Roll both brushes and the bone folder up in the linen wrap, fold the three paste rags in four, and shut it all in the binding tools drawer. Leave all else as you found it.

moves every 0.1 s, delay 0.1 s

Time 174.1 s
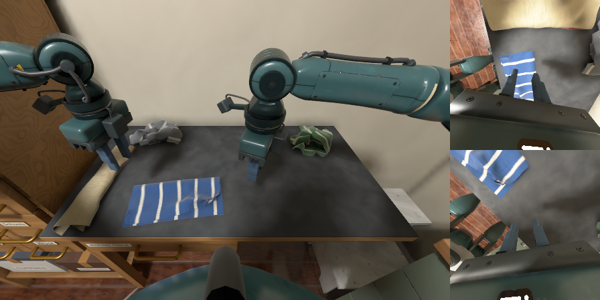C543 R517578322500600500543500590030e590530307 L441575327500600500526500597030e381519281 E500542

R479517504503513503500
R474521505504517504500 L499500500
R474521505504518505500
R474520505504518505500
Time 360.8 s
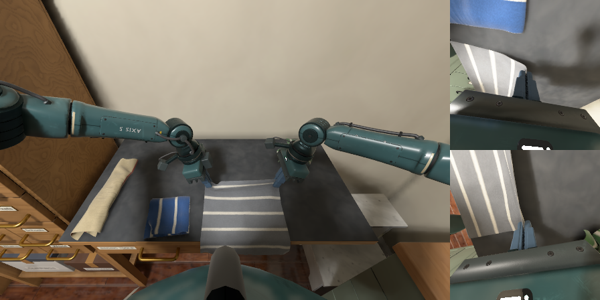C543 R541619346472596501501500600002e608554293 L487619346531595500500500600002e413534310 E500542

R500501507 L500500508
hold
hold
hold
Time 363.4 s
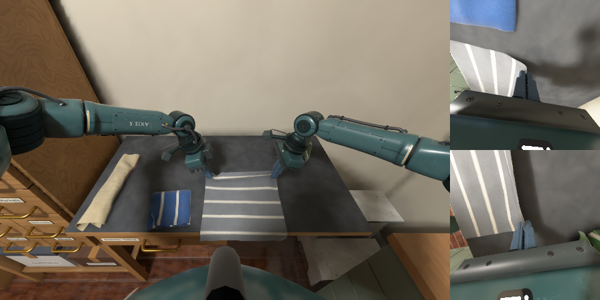C543 R541619355472596501501500600002e602555298 L487619355531595500500500600002e417538311 E500542

R500500516 L500500516 B484500500
R500500514 L500500515 B484500500
R500500514 L500500514 B486500500
R500500513 L500501514 B487500500
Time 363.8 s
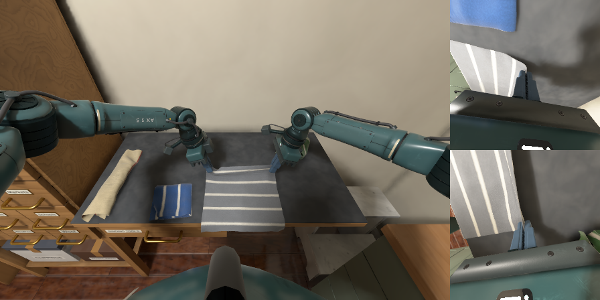C543 R541619362472596501500499600002e598556301 L487619362531595500500500600002e421540313 E500542

R500500512 L500500512 B488500501
R500500510 L500500509 B490500501
R500500508 L500500507 B492500500
R500500506 L500501506 B495500499
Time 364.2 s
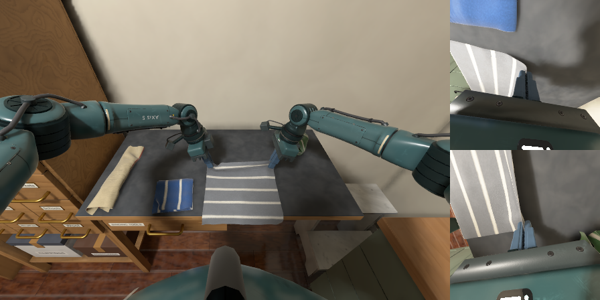C543 R541619367472596501500499600002e594556303 L488619367531595500500500600002e424542313 E500542

B497500500
L500499501
hold
hold
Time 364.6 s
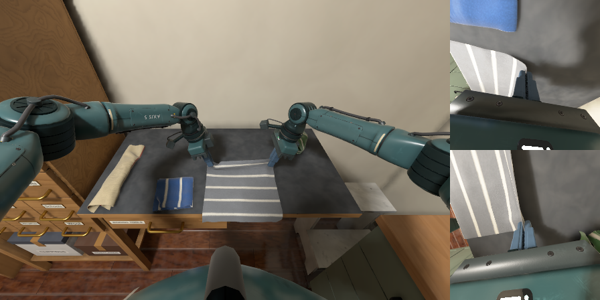C543 R541619368472596501501499600002e593556304 L488619368531595500500500600002e425543314 E500542

hold
R500496496502501500500 L500496496502499500500
R500492492504501500500 L500492492503499500500
R500489489505501500500 L500490489504499500500
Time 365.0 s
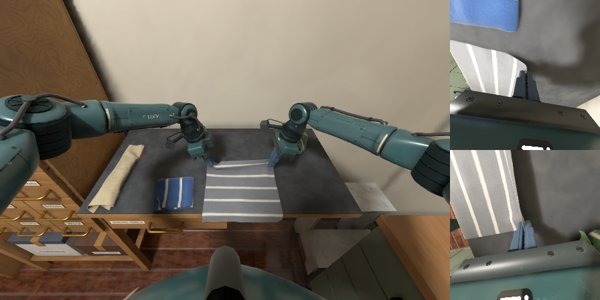C543 R541618367472596503501497600002e594556303 L488618367531595502499498600002e424542313 E500542

R500489489505501500500 L499491489504499500500
R500490490505502500500 L499491490504498499500
R500490490506502500500 L500491489504498499500
R500491488506501500500 L500492488504498500500
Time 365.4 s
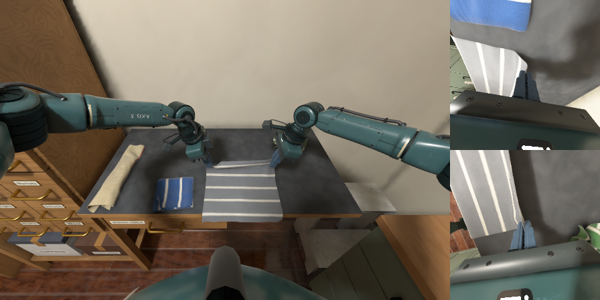C543 R541614363473596511503490599002e601554299 L487614363532594508497492600002e418536312 E500542

R501493487506501501500 L500493487505499500500
R501494487506502501500 L500494487505499500500
R500494487506502500500 L500494487505498499500
R500494487506502500500 L500494487505498500500
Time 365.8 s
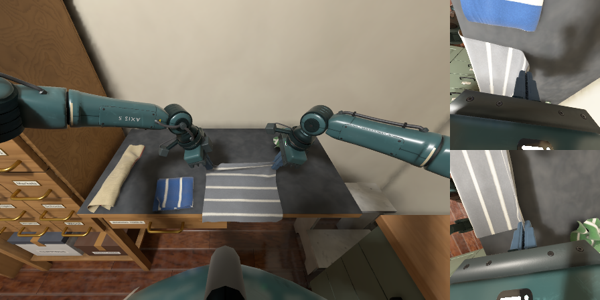C543 R541611357473594520506481598002e608553294 L488611357532594516495485599002e414531310 E500542

R500494488507502500500 L500494487505498500500
R501494487507502500500 L500494487505498500500
R501494487506502500500 L500494487505498499500
R500498486506502500500 L500498486505499500500
